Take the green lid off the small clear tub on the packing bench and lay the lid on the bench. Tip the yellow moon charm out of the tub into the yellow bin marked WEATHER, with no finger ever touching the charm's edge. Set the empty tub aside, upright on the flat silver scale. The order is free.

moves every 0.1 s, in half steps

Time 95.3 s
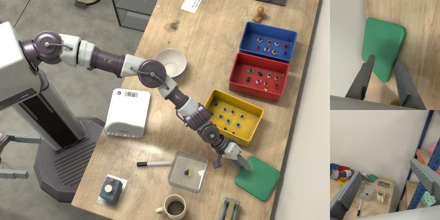C565 R397735327599508492495464407104e289764301 L552874355561568458445574539040e466794422

L466448528515496529500
L465434541507486524500
L465436551499474523500
L464446564493464525500
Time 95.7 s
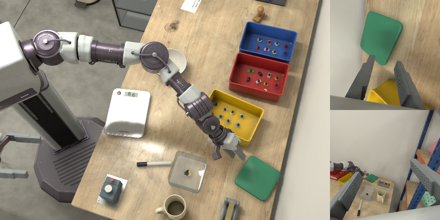C565 R397735328599508492495464407104e289764301 L545862363553578467428562532040e469782430

L463458569488456525500
L462466572485452525500
L462470568485452525500
L454474553485452525500
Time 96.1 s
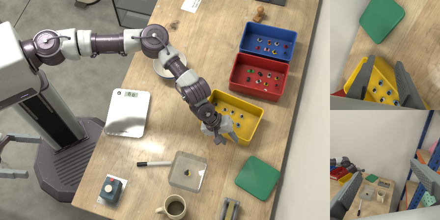C565 R397735328599508492495464407104e289764301 L538855377548584475413550501040e470777443

L443482530484452526500
L429494495484452526500
L417504464486452526500
L409512446486452526500
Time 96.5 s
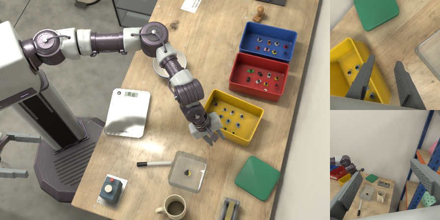C565 R397735328599508492495464407104e289764301 L523855375540590480411532467040e470776444

L407514438485452525500
L404514437485452525500e500508440
L405514439485452525500
L410512443487454523500
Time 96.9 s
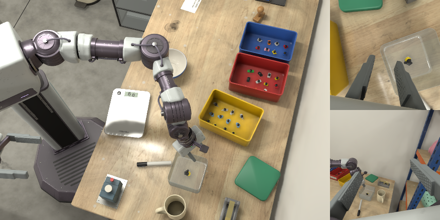C565 R397735327599508492495464407104e289764301 L505858362530594482424512436040e470777433

L414512445489458522500
L435508458490468517500
L456504472493480512500
L478500489496490505500
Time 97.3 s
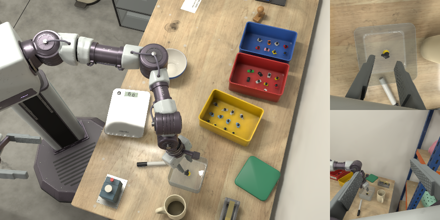C565 R397735327599508492495464407104e289764301 L493860354524596482438501422040e469780425

L491498497
hold
hold
hold
hold
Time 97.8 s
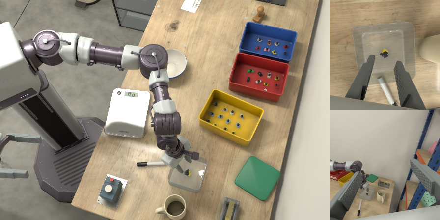C565 R397735328599508492495464407104e289764301 L493860354524595482439500421040e469780424

hold
L497500502
hold
hold
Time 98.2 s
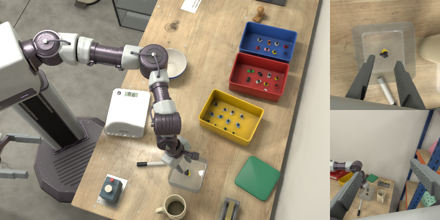C565 R397735328599508492495464407104e289764301 L493860354524595482439500421040e469780424

hold
L499508498500500500478
L501522497
L504542495
L505554494
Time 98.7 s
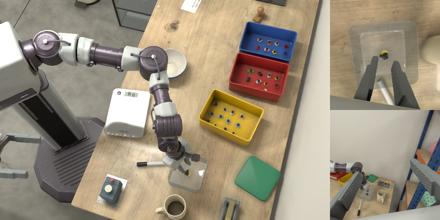C565 R397735328599508492495464407104e289764301 L494865353524596482439500421023e468782423

L507556493497500499500
L505550494
L501538497
L497524499
